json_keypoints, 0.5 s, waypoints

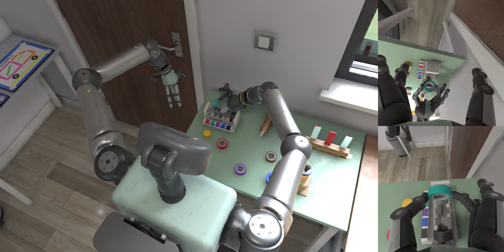R 639 169 108, -6 79 -62, 100 9 1, 44, tips 0 -33 145, 23 78 145, 0 28 146, -23 78 145. L 615 351 149, 18 -29 -94, 95 32 8, 126, tips 0 76 145, 23 -102 129, 0 -74 147, -23 -103 129. Base. Camera -163 -256 1250, 45 35 -82, 49 -87 -10
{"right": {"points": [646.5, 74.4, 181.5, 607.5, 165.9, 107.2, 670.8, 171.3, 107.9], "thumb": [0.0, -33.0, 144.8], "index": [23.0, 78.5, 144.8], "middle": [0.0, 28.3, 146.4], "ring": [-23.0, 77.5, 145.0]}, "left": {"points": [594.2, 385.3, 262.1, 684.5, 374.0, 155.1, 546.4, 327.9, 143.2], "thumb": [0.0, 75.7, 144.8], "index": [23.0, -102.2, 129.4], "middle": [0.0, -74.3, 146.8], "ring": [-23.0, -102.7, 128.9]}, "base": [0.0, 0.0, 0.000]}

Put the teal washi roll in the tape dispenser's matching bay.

{"right": {"points": [646.7, 73.3, 162.2, 615.5, 165.3, 87.8, 664.0, 169.5, 88.5], "thumb": [0.0, -19.6, 141.9], "index": [23.0, 78.6, 144.7], "middle": [0.0, 9.6, 141.1], "ring": [-23.0, 78.2, 145.1]}, "left": {"points": [594.3, 385.2, 262.1, 684.6, 373.8, 155.0, 546.4, 327.7, 143.2], "thumb": [0.0, 76.0, 144.7], "index": [23.0, -101.7, 129.5], "middle": [0.0, -73.5, 146.5], "ring": [-23.0, -102.4, 129.3]}}
